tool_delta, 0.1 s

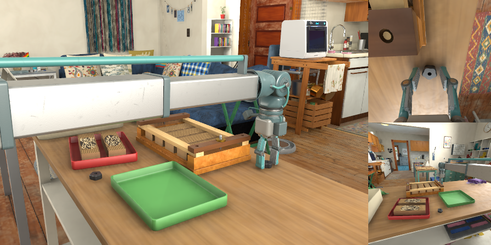R 240 362 872, 0 100 0, 84 0 55, 45. Camera 1179, 0 27 96, 100 0 0

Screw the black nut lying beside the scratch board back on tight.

R500500500500500500483
